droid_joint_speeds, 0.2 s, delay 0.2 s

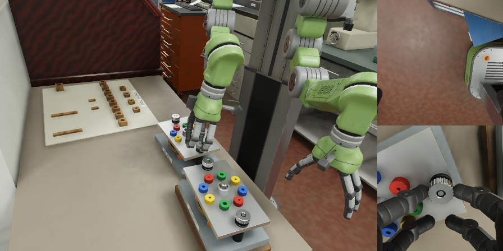R joints -45 38 13 64 109 147 105, 505 170 97, 15 -10 -98, 56 83 0, 24, tips 19 -19 147, 18 21 147, -18 13 145, -18 -14 145. L joints 44 -22 74 62 116 153 162, 357 468 72, 0 0 -100, 0 -100 0, 126, tips 18 74 147, 18 -74 147, -18 -74 147, -18 74 147. Torso joints 755. Base. Camera 914 590 520, -57 -63 -53, -77 64 7

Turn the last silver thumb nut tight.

[0.01, 0.14, -0.09, -0.13, -0.12, 0.16, 0.46, 0.93, 0.000, 0.000, 0.000, 0.000, 0.005, 0.000, 0.000, 0.000, 0.000, 0.000, -0.007, 0.005, 0.00, -0.01, 0.01, 0.01, 0.00, 0.00, 0.00, 0.00, 0.000, 0.000, 0.000, 0.000, 0.000, 0.000, 0.000, 0.000, 0.000, 0.000, 0.000, 0.000, 0.000, 0.000, 0.000, 0.00]
